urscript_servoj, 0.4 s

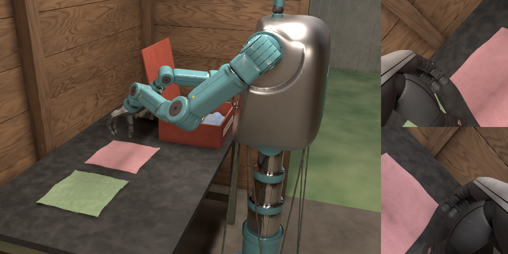R joints 42 4 -35 66 8 -65 28, 595 -92 963, 0 0 -100, 100 8 0, 58, tips 15 10 124, 21 83 125, 4 83 125. L joints 46 12 -48 69 16 -63 38, 593 109 963, 1 0 -100, -100 6 -1, 57, tips 15 -11 125, 21 -83 126, 4 -83 125. Torso joints 462. Base. Camera -166 1384 1618, 31 -86 -39, -94 -35 1
servoj([0.7326, 0.0670, -0.6100, 1.1459, 0.1395, -1.1283, 0.4846]) # right
rq_move(100) # right
set_thumb([0.015, 0.010, 0.124]) # right
set_index([0.021, 0.083, 0.125]) # right
set_middle([0.004, 0.083, 0.125]) # right
servoj([0.7999, 0.2128, -0.8324, 1.1973, 0.2830, -1.1041, 0.6558]) # left
rq_move(102) # left
set_thumb([0.015, -0.011, 0.125]) # left
set_index([0.021, -0.083, 0.126]) # left
set_middle([0.004, -0.083, 0.125]) # left
set_torso([0.462])
set_base([0.000, 0.000, 0.0000])

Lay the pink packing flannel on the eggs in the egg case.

servoj([0.7155, 0.0549, -0.5706, 1.1923, 0.1058, -1.1554, 0.4633]) # right
servoj([0.7728, 0.1974, -0.7657, 1.2421, 0.2381, -1.1373, 0.6209]) # left
rq_move(101) # left
set_thumb([0.015, -0.010, 0.125]) # left
set_torso([0.423])
